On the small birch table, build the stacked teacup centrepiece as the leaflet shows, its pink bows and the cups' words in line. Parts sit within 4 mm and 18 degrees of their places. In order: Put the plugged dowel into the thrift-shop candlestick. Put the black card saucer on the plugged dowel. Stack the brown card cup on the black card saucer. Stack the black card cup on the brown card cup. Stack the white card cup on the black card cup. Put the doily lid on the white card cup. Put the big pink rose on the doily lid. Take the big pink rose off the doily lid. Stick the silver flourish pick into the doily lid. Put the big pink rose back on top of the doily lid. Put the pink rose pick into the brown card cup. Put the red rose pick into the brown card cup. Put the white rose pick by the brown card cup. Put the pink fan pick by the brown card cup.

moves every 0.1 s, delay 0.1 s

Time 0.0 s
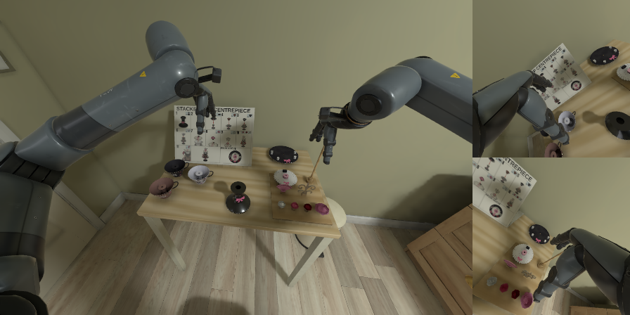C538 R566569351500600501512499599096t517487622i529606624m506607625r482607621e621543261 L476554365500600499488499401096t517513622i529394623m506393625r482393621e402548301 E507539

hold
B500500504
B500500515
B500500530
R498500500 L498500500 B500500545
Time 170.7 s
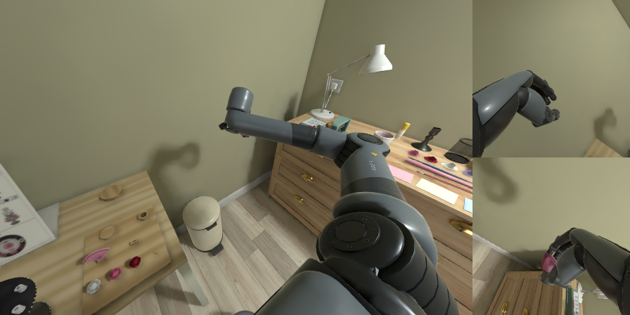C538 R508584405539589522460495591039t517518624i526572625m506574624r486542556e575559329 L418478296491582556512557419019t517471623i525435624m506435624r487460567e388513189 E466539

R498499499 B500500556
B500500564
R499499500 L500499499 B500500570
B500500574
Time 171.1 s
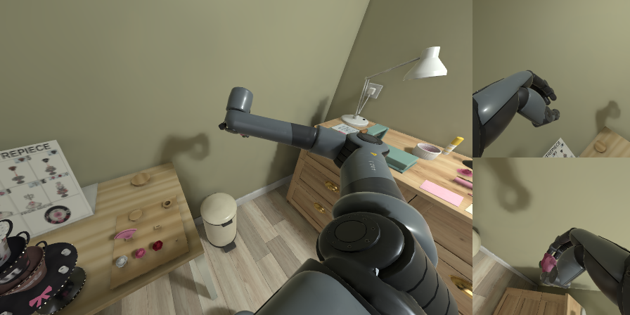C538 R507584404539589522460495592039t517518624i526572625m506574624r486542556e574559330 L418479296491582556512557419019t517471623i525435624m506435624r487460567e388513187 E466539

R499499499 B500500576
B500500577
B500500575
B500500572
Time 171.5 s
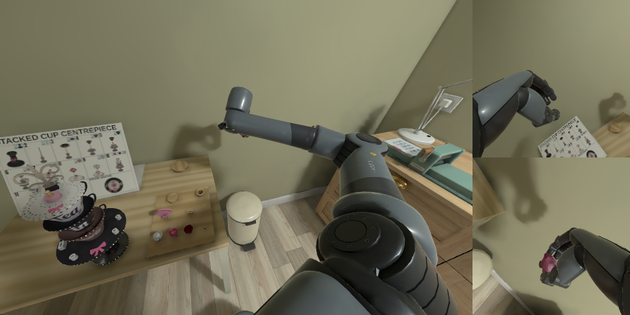C538 R507583404539589522460495592039t517518624i526572625m506574624r486542556e574559330 L418478296491582556512557419019t517471623i525435624m506435624r487460567e388513187 E466539

B500500567
B500500560
B500500550
R501500500 B500500540
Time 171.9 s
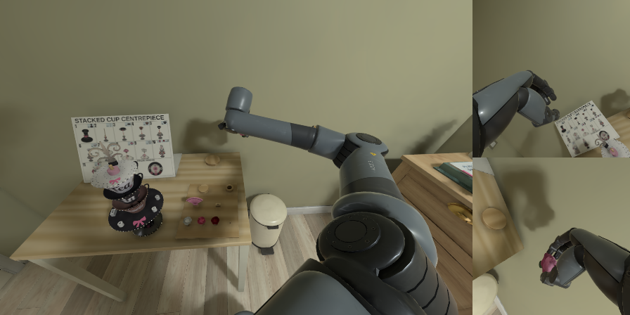C538 R507583404539589522460495592039t517518624i526572625m506574624r486542556e575559330 L418478296491582556512557419019t517471623i525435624m506435624r487460567e388513188 E466539

R502500500 B500500528
L502500501 B500500516
R503500501 L502500502
R502500501
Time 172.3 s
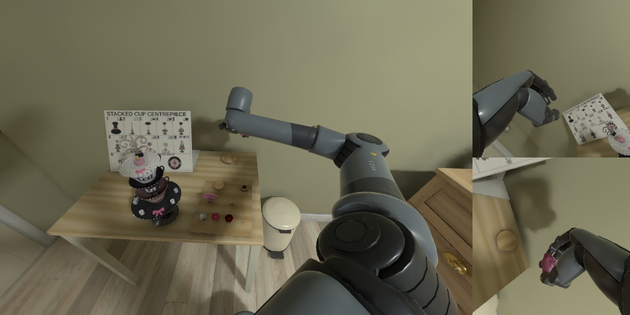C538 R508583404539589522460495592039t517518624i526572625m506574624r486542556e578559328 L418479296491582556512557419019t517471623i525435624m506435624r487460567e388513191 E466539

hold
hold
hold
hold
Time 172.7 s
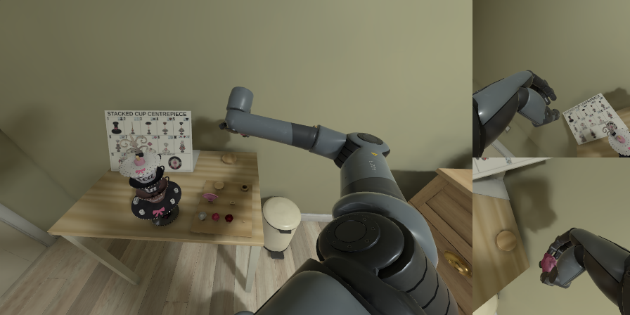C538 R508583405539589522460495592039t517518624i526572625m506574624r486542556e578559328 L418479296491582556512557419019t517471623i525435624m506435624r487460567e387513191 E466539

E512500
E538500
E569500
E590500
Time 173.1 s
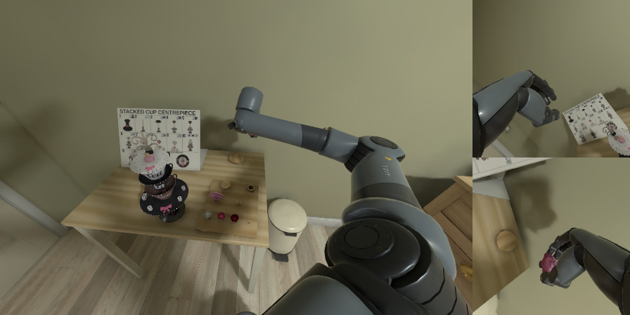C538 R531583402542589517472495596039t517518624i526572625m506574624r486542556e590559317 L427478306499582557501557418019t517471623i525435624m506435624r487460567e383513206 E474539

E591500
E570500
hold
hold
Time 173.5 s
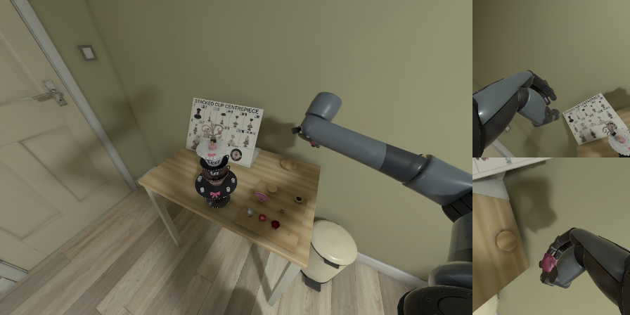C538 R586583383545589503505495600039t517518624i526572625m506574624r486542556e614559283 L457478325517582554475557422019t517471623i525435624m506435624r487460567e383513245 E492539

hold
hold
hold
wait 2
R495498497500497500500 L499506502499502501500
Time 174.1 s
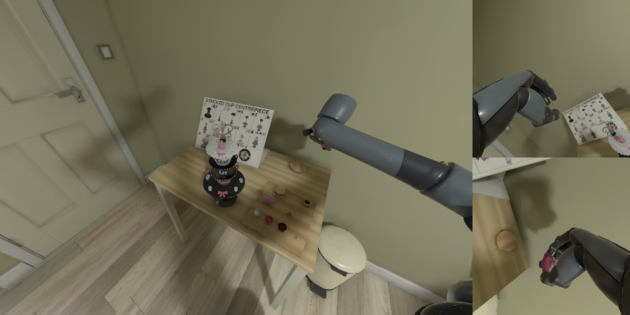C538 R589583381545589502507495600039t517518624i526572625m506574624r486542556e615559281 L459478326518582554473557422019t517471623i525435624m506435624r487460567e383513247 E494539

R488495494500494500500 L497515505499504502500
R478491490500490500500 L495528509498508503500
R468487487500485500500 L493538512497512504500
R463485484500482500500 L491544515496514504500
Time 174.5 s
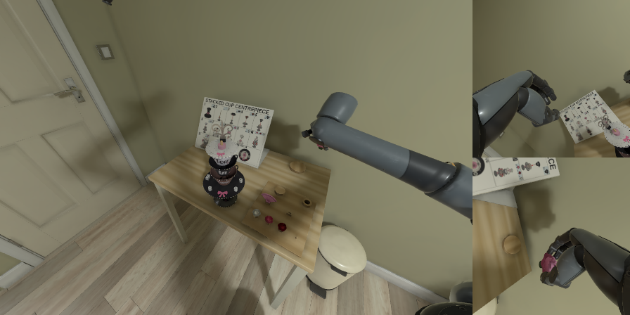C538 R579580377544589509491494599039t517518624i526572625m506574624r486542556e616557279 L457490330520585549461553425019t517471623i525435624m506435624r487460567e380518243 E494539

R462485483500482500500 L491547516495514505500
R462485483499482500500 L492548516495514505500
R463485484499481501500 L493548516496514505500
R462485484500481501500 L492548517496515505500
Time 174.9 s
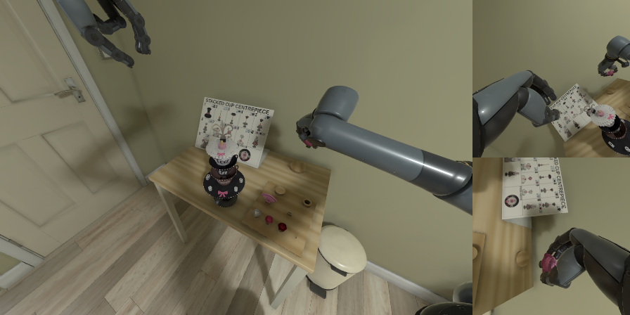C538 R562573370540589521463495593039t517518624i526572625m506574624r486542556e617555278 L453512336524589538442544432019t517471623i525435624m506435624r487460567e378522240 E494539

R462485484500481500500e498495503 L492548517495515505500e499506508
R462484484499481500500 L492549517495514506500
R463484484499482501500 L492547516496514506500
R463485484500482501500 L493548516496515505500
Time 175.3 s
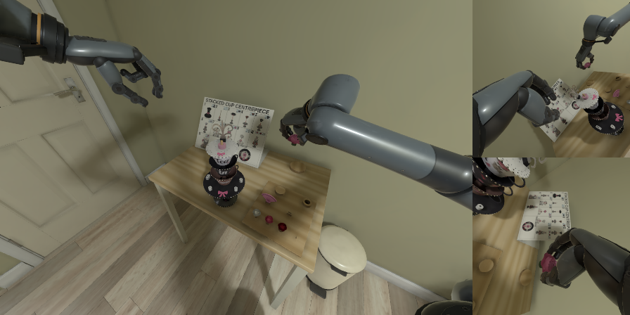C538 R545566363533589531439495579039t517518624i526572625m506574624r486542556e615554281 L450533343524594526424535444019t517471623i525435624m506435624r487460567e377526245 E494539

R463485484500481500500 L492548517496515505500
R462485484500481500500 L492549517495514506500
R462485484499481501500 L493549516495514506500
R463485484499481501500 L493548516496515506500e507515529
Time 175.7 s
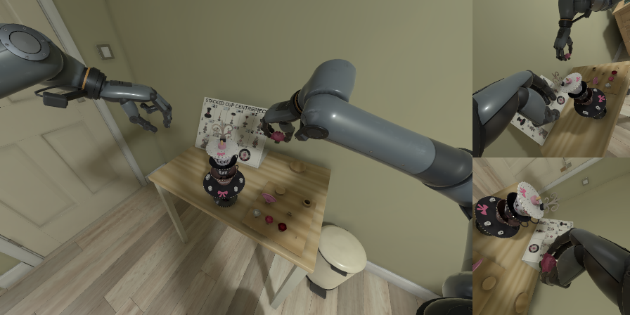C538 R528560356523589539418495558039t517518624i526572625m506574624r486542556e611554287 L447555350521597514411525461019t517471623i525435624m506435624r487460567e378533257 E494539

R463485485500482501500 L493547516496514505500e509514529
R463486486500482501500 L493546515496513505500
R462487488500481500500 L494543514496513505500
R460491495500481500500 L495532511497510504500
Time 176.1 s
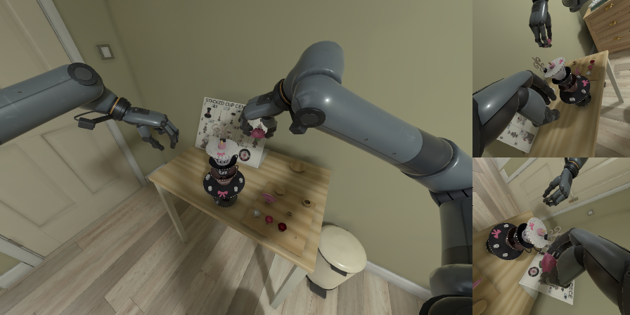C538 R511553350511589544406495533039t517518624i526572625m506574624r486542556e604554296 L444575356516599504403516480019t517471623i525435624m506435624r487460567e383540269 E494539

R459496503499481501500 L497519507499506503500
R459498506500481501500 L499508503
R461499507500482500500
R469500506500486500500 L500499499
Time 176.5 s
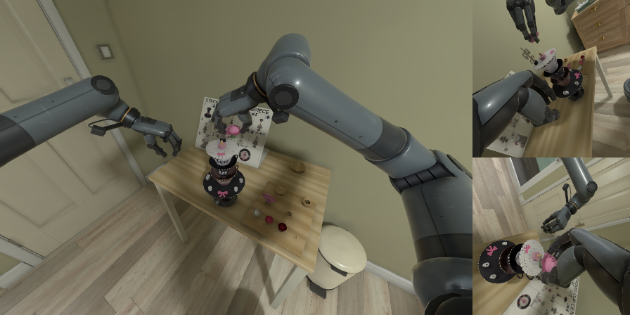C538 R493552352498589545400496505039t517518624i526572625m506574624r486542556e590555306 L443580358514599502402514485019t517471623i525435624m506435624r487460567e385543272 E494539

R479500505500491501500
R491500502500496501500
R498499500
R501499500501500501500
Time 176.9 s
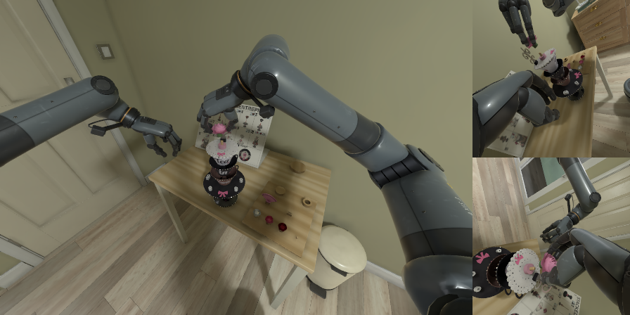C538 R487552353494589544400495496039t517518624i526572625m506574624r486542556e586555308 L443580358514599502402514485019t517471623i525435624m506435624r487460567e385543272 E494539

R501500500
hold
R500501500
R502505502504500500500
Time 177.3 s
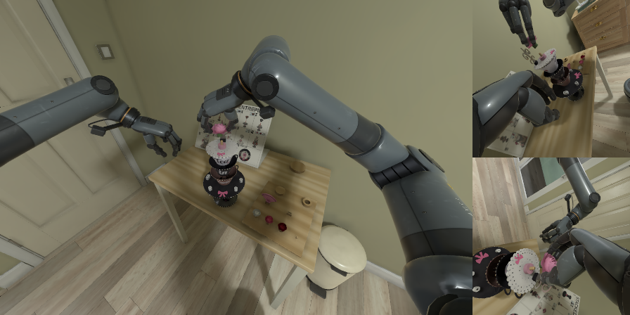C538 R487553353494589545400495496039t517518624i526572625m506574624r486542556e586555308 L443580358514599503402514485019t517471623i525435624m506435624r487460567e385543272 E494539

R504510504508500501500
R503512503506500501500
R501510501
R500506500501500500500
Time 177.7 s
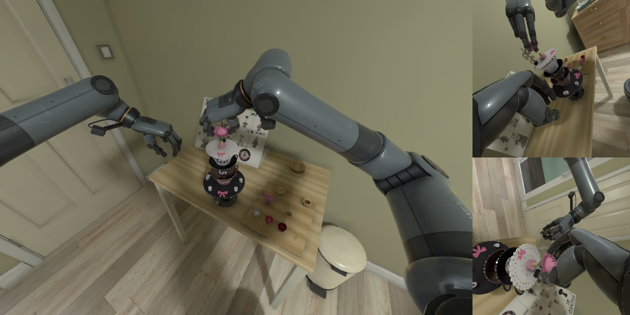C538 R488557355493585552400494496039t517518624i526572625m506574624r486542556e589558306 L443580358514599503402514485019t517471623i525435624m506435624r487460567e384543272 E494539

hold
hold
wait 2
R500501500
R500502500501500500500
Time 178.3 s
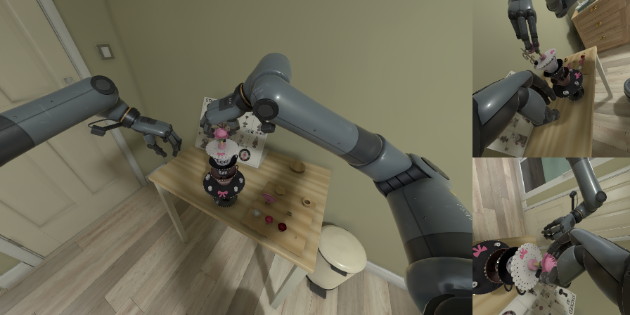C538 R488557355493585552400494496039t517518624i526572625m506574624r486542556e589559306 L443580358514599503402514485019t517471623i525435624m506435624r487460567e385543272 E494539

R500503500
R500503500
R500504500
R500504499
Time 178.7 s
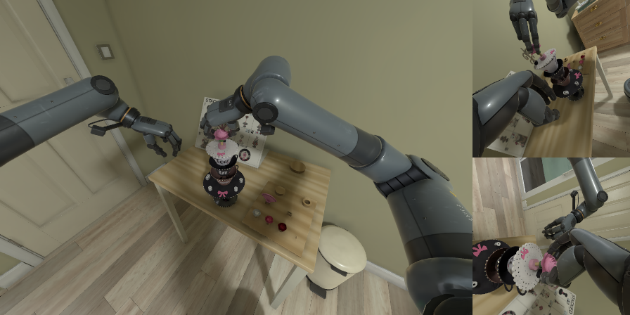C538 R488559355493584553400494496039t517518624i526572625m506574624r486542556e590560306 L443580358514599503402514485019t517471623i525435624m506435624r487460567e385543272 E494539

R500505499
R501505500
R501505500
R500504500
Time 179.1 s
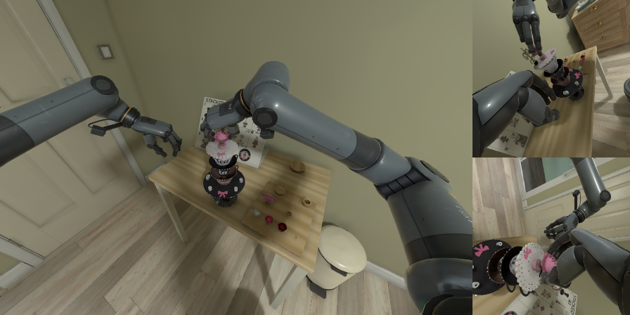C538 R488561355493584553400494496039t517518624i526572625m506574624r486542556e590561305 L443580358514599503402514485019t517471623i525435624m506435624r487460567e385543272 E494539

R500503500
hold
hold
hold
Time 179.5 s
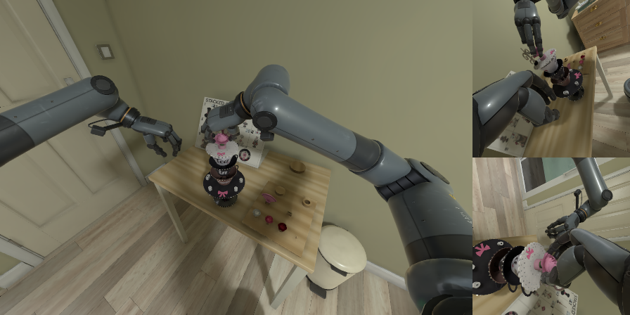C538 R488562355493584553400494496039t516518624i526572625m506574624r486542556e591561305 L443580358514599503402514485019t517471623i525435624m506435624r487460567e385543272 E494539

Rt501508499i500497500m500495499
Rt501500500i500499500m500499500
Rt500499500i500501500m500501500
Rt500499500i500502500m500502500
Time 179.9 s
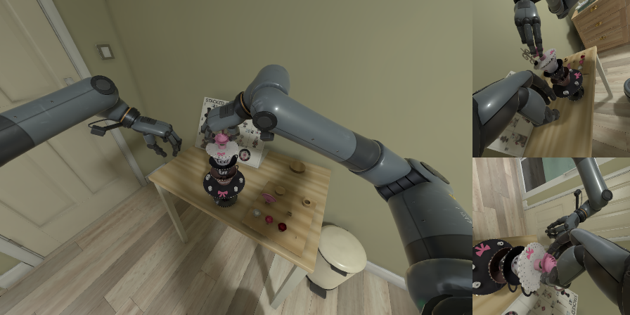C538 R488562355493584553400494496042t517515624i526573625m506575624r486542556e591561305 L443580358514599503402514485019t517471623i525435624m506435624r487460567e385543272 E494539

Rt500499500i500503500m500502500
Rt500498500i500503500m500503500
Rt500495500i501507500m500506500r500499504
Rt500496500m500505500r500498506
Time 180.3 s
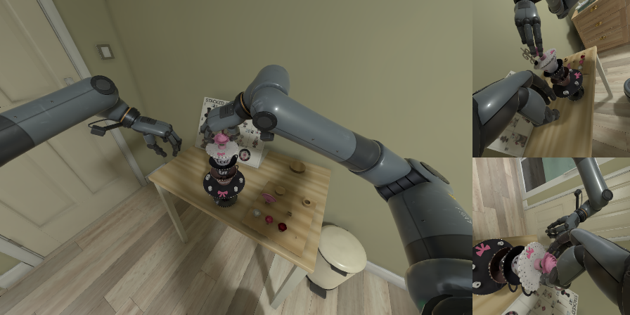C538 R488562355493585553400494496048t516513624i526577625m506579624r487542557e591561305 L443580358514599502402514485019t517471623i525435624m506435624r487460567e385543272 E494539

Rt500498500r500498508
hold
Rr500500504
hold
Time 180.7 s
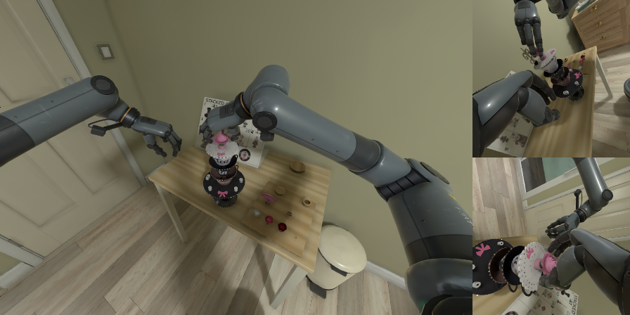C538 R488562355493585553400494496054t516511624i527582625m506582624r487540565e591561305 L443580358514599503402514485019t517471623i525435624m506435624r487460567e385543272 E494539

hold
R500497498r500500501 L503497494t500501500
R500492496 L507494486
R501485492 L512489475500499500500e491489483
R503480490 L518484466i500499500m500499500
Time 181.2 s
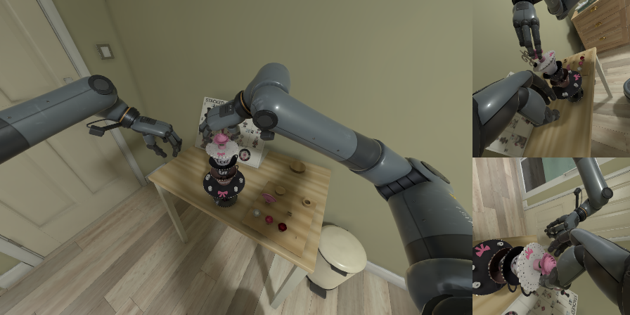C538 R488560354493585553400494496054t516511624i527582625m506582624r487540566e591560305 L445578353513599502402514485020t517471623i525435624m506435624r487460567e382540268 E494539

R514478495498503501500 L525484462499498499500
R527479503495507502500 L530487464499497499500t500502500i500498500m500498500
R537482510493510503500 L537491471498495500500
R541487513492511504500e520493486 L543495477498494500500t500504500i500497500m500497500
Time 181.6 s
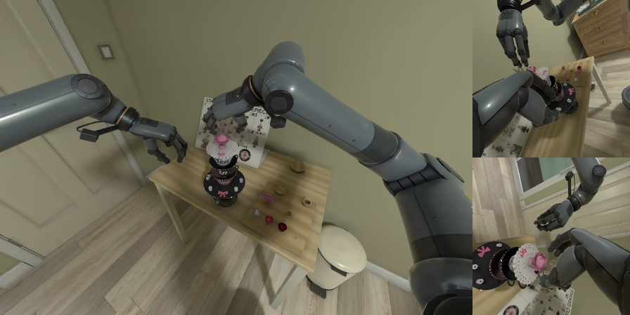C538 R496551353494587549400492503054t516511624i527582625m506582624r487540567e596556303 L456572338514599503403514480023t517472623i525434624m506433624r487460567e379536260 E494539

R539499513491511505500e522498483 L548498479498493499500e504493505
R534511511491512505500 L549500481498493499500t500503500i500497500m500497500e505491508
R527526508492512504500 L549500482499493499500t500502500
R521539507492512504500 L549500482499492499500t500503500i500497500m500497500
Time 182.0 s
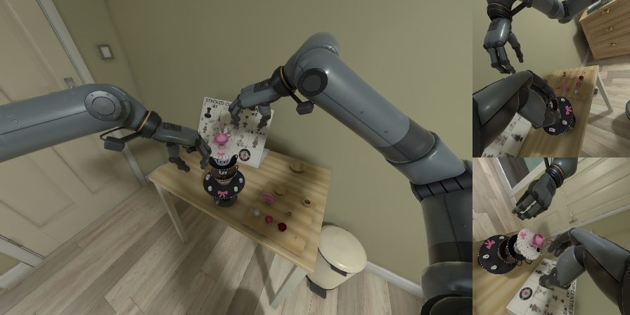C538 R512552358495592539403486522054t516511624i527582625m506582624r487540567e604558295 L477572329513599501406513470029t516476623i526431624m506430624r487460567e382533264 E494539

R519545507491512504500 L547502483499491498500
R518547506491511504500 L544506485498490498500t500503500i500497500m500497500
R517548506492511504500 L539511489498489499500
R517549506492512504500 L535517492498487499500e518498523
